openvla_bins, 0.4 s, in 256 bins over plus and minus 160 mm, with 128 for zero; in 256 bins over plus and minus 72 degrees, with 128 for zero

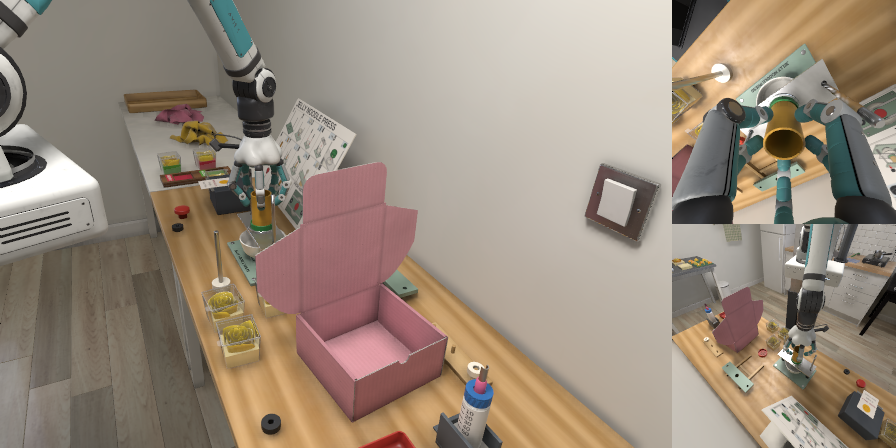R -170 -59 1067, -2 89 46, 90 -19 40, 53, tips 0 -34 146, 32 -10 146, 20 28 146, -20 28 146, -33 -10 146. Base. Camera 606, 3 -89 -46

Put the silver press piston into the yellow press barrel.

128 110 119 128 128 128 91 128 127 128 128 128 129 129 128 129 127 129 129 128 128 128 128 128 128
